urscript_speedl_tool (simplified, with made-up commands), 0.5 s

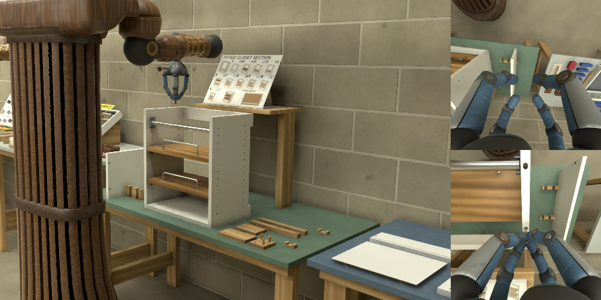R -253 172 2674, 0 100 0, -2 0 100, 3, tips 0 -9 178, 12 0 178, 0 13 178, -11 0 179. L -743 108 2668, 12 98 16, -98 14 -13, 50, tips 0 35 178, 35 0 179, 0 -35 178, -35 0 178. Base. Camera 726, 0 16 99, 100 -2 0

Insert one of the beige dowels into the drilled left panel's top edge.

right: speedl(in_tool([0.005, -0.007, 0.015, 0.00, 0.00, -0.02]), a=5)
right: rq_move(255)
right: set_thumb([0.000, 0.000, 0.000])
right: set_index([0.000, 0.000, 0.000])
right: set_middle([0.000, 0.000, 0.000])
right: set_ring([0.000, 0.000, 0.000])
left: speedl(in_tool([0.000, 0.000, 0.000, 0.00, 0.00, 0.00]), a=5)
left: rq_move(189)
left: set_thumb([0.000, 0.000, 0.000])
left: set_index([0.000, 0.000, 0.000])
left: set_middle([0.000, 0.000, 0.000])
left: set_ring([0.000, 0.000, 0.000])
set_base([0.000, 0.000, 0.000])
